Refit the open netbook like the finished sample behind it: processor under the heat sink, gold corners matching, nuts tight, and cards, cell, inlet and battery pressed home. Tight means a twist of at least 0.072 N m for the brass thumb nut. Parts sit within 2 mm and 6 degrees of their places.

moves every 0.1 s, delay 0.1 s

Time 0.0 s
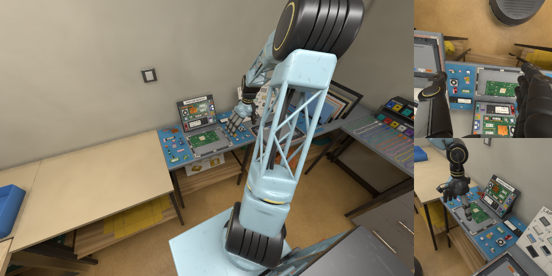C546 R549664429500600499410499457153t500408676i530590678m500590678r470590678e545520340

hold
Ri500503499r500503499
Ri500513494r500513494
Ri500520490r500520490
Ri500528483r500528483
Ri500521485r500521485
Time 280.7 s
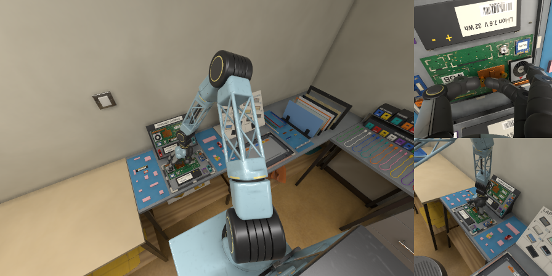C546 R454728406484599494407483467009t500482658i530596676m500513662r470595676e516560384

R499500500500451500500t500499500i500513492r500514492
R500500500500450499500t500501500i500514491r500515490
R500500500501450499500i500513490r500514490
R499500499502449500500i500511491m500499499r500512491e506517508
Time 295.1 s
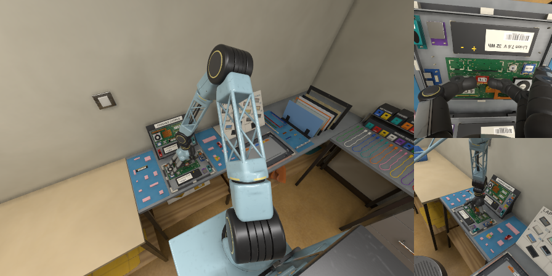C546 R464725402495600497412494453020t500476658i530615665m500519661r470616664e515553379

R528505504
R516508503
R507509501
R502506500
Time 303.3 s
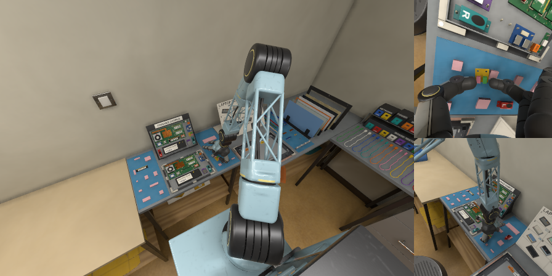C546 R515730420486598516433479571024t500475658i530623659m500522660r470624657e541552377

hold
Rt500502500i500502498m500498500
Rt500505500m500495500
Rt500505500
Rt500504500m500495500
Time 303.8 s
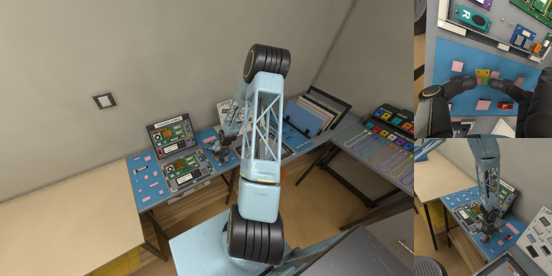C546 R515730420486598516433479571020t500477658i530622659m500520660r470624657e541552378

Rt500503500m500495500
Rt500500499i500502498m500498499r500499502
R500500500i500499500m500498498r500496504
Ri500498501r500494505
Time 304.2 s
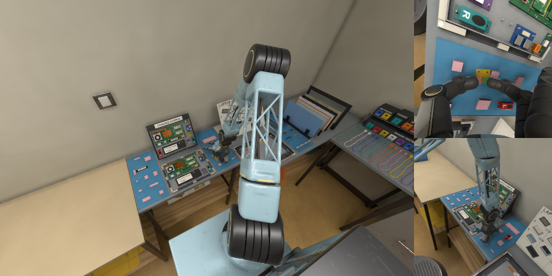C546 R515730420486598516433479571015t500479659i530622660m500518661r470625657e541552378

Rt500502499i500499501m500497499r500493506
Ri500501499r500494505
Rr500495504
hold
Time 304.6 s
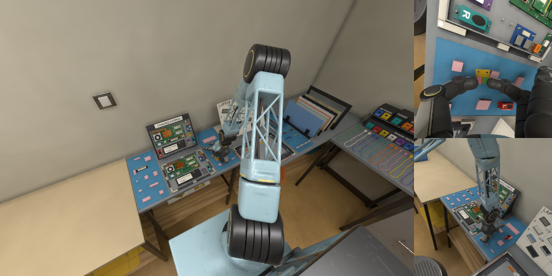C546 R515730420486598516433479571016t500478658i530617663m500517660r470618663e541552378

Ri500498501
Ri500496503r500499501
R500498500
R501496499
R501494498i500498501r500501499
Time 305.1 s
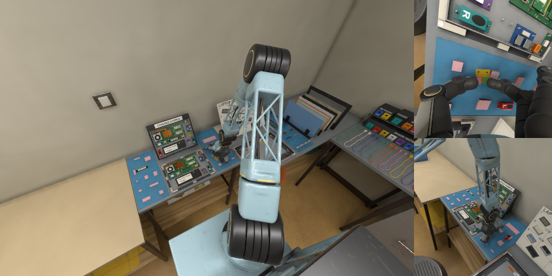C546 R515730420486598516433479571016t500479658i530615665m500517660r470614666e541552377

R501491498
R496487497499501499500
R489486496498503499500r500499500
R479491493496507497500
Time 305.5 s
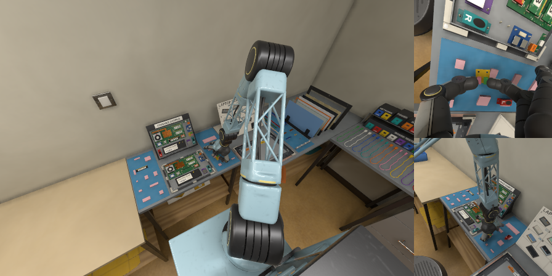C546 R515726419486598515433479572016t500479658i530613666m500517660r470615665e540548375

R472496489494510496500e457494497
R465499487493511495500e454497498
R464500486492512494500
R467503488493511495500
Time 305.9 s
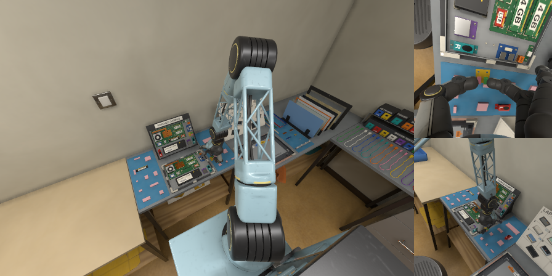C546 R504724414493599509443489581016t500479658i530613666m500517660r470613665e525545373

R474508490494509496500
R486510495496505498500
R494510498
R498506499500500500500
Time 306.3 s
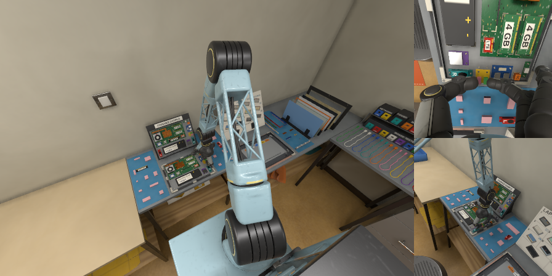C546 R493726410500600500454499589016t500479658i530613666m500517660r470614665e510548374

hold
R500500500
hold
hold
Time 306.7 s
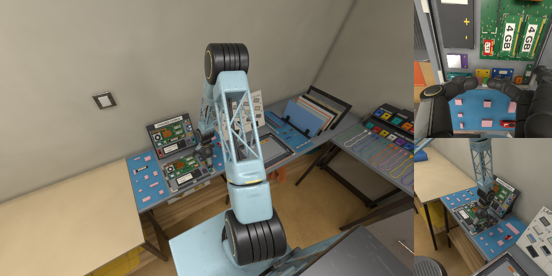C546 R492728410500600500454500589016t500479658i530613666m500517660r470614665e509549375

R500502500
R501503500
R501504501
R500504501
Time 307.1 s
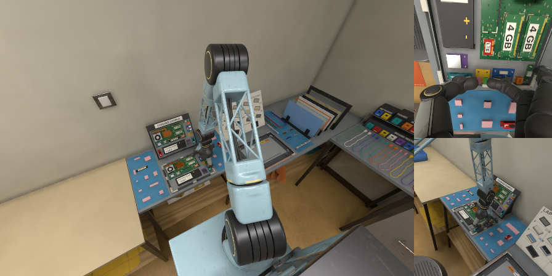C546 R493729410500600500454500589016t500479658i530613666m500517660r470614665e509550375

hold
R500501500
hold
hold
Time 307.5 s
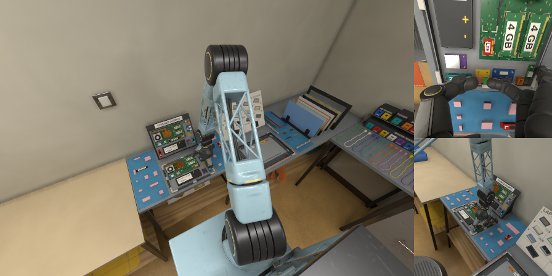C546 R493730410499600501454499589016t500479658i530614665m500517660r470614665e509550376

Rr500499501
Rt500501500m500499500r500500501
R500500500t500499500m500501500r500500499
Rr500500499
Rt500498500r500500499
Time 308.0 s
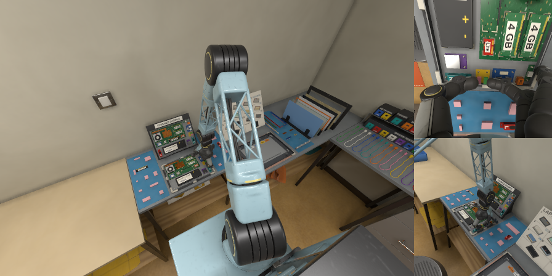C546 R493730410499600501454499589016t500479658i530614665m500517661r470614666e509550376

Rt500498500m500502500
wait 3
R500500500
hold
R500498500
R500497500
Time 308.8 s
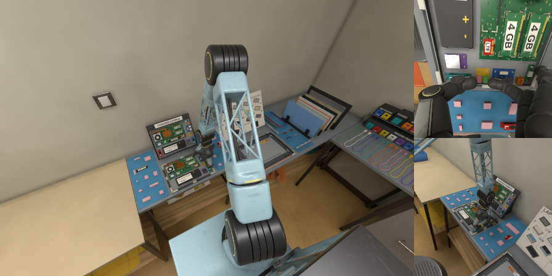C546 R493730410499600501454499589020t500476658i530614665m500520661r470613665e509550376

R500497500i500501499m500501500r500501500
R500497500t500501500i500506496r500506496
Ri500508494r500507495
Ri500508494r500508494
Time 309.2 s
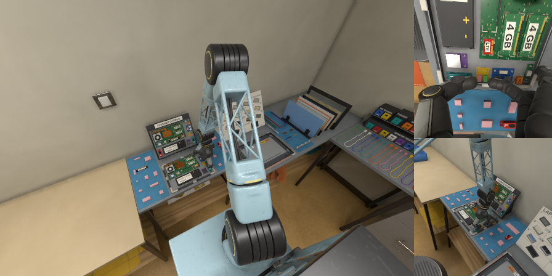C546 R493729410500600500454499589021t500477658i530615664m500520661r470616664e509549375

Ri500505495
Ri500504497r500504497
R500499500t500499500
R501495501500498500500t500496500m500504499
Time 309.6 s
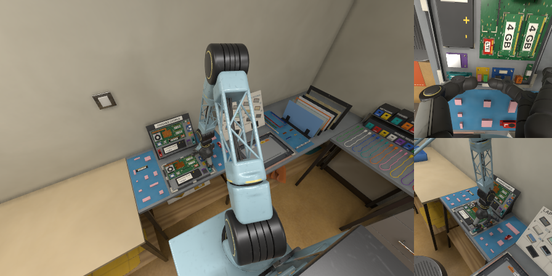C546 R493728410500600500454499589020t500477658i530623658m500520661r470624658e509549375

R501490502500495499500t500492500m500508499
R503490504500490499500t500491500m500510500
R504492507500484499500t500493500m500507500
R506495510500478499500
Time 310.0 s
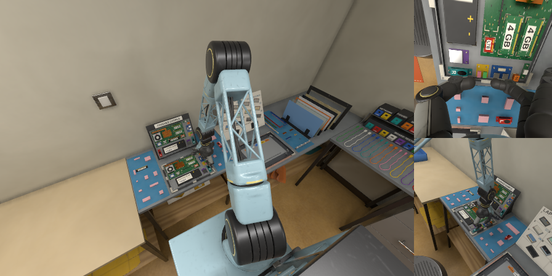C546 R493725411500600500446500584033t500471658i530625657m500527660r470625657e511547374

R508498511499474498500
R508500512499471498500
R508500514500470498500
R509500513500470498500
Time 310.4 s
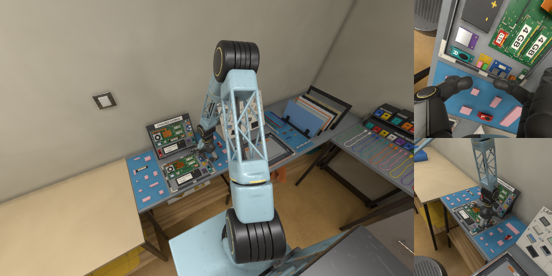C546 R496724416502600500419502558040t500467658i530625657m500531660r470625657e517548375

R508500513500469498500
R508500514500469498500
R509500513500470498500
R508500513500470498500
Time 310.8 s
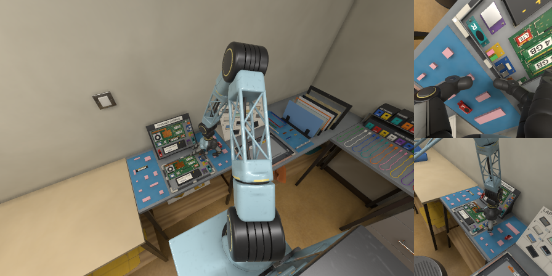C546 R500724422505600502401504514040t500467658i530625657m500531660r470625657e525551377

R508500513499469498500
R509500513499469498500
R509500514500470498500e523508504
R508500513499470498500
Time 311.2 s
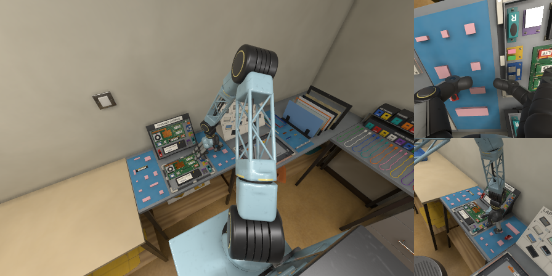C546 R504724427506600503406507467040t500467658i530625657m500531660r470625657e533554380

R508500513498469497500
R509500514498469497500
R509500513498470497500
R509500513498470497500
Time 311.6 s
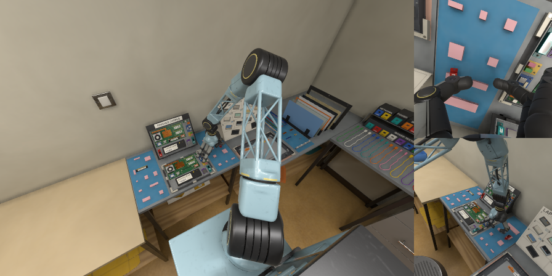C546 R507724433508600504431508428040t500467658i530625657m500531660r470625657e543558382

R508500514498470497500
R508501513498470497500
R509500514498469497500
R508499513498469497500
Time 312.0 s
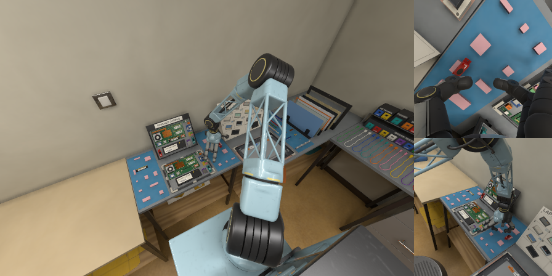C546 R511724439510599505471507404040t500467658i530625657m500531660r470625657e550563383

R509500513498470496500e516511503
R508500513498471496500
R508501512498473497500
R507501510498477498500
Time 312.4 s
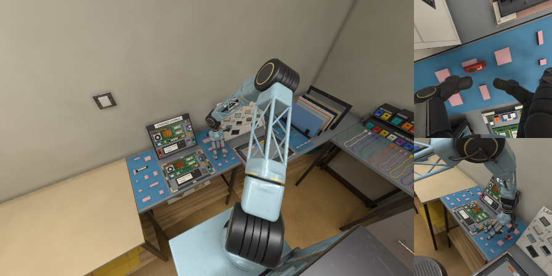C546 R515724445513599506518504402040t500467658i530625657m500531660r470625657e557568384

R505502508499481498500
R504505505500487499500
R502507503500492499500
R501505501
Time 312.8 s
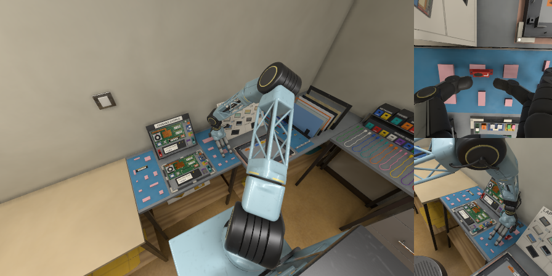C546 R517725449513599508546501411040t500467658i530625657m500531660r470625657e561571385

R500502501500499500500
hold
hold
R499502500
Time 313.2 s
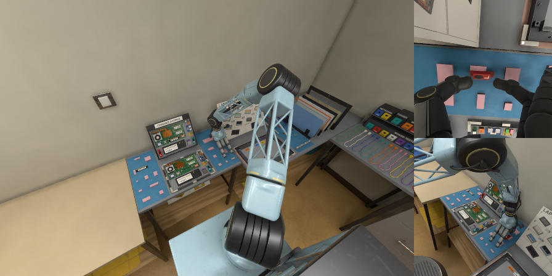C546 R518727449513599508549501413040t500467658i530625657m500531660r470625657e561572386

R499504501499501501500
R500505502
R502505501499500500500
R502505500
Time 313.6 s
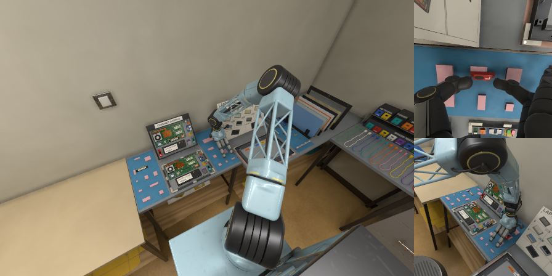C546 R518728450512599507548501412040t500467658i530625657m500531660r470625657e561574386

R501504501
R501502501
hold
hold
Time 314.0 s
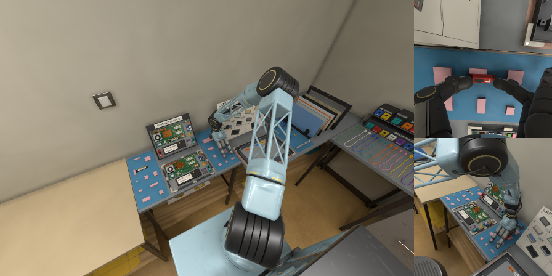C546 R518730450512599507549500413040t500467658i530625657m500531660r470625657e561575387

Rt500504500m500498500
Rt500507500m500495500
hold
Rm500495500
Rt500498500m500499500
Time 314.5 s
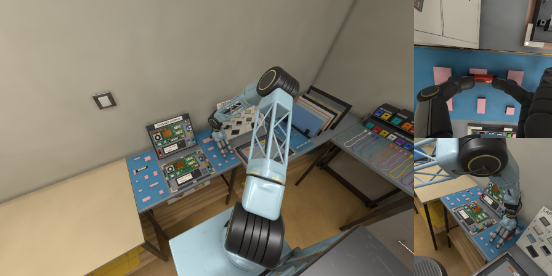C546 R518730450512599507548500413032t500472658i530625657m500528660r470625657e561575387

Rt500499499i500498502m500497499r500498502
Ri500496504r500495504
Rt500501499i500494505m500497499r500494505
Rt500502499
Ri500496503r500494504
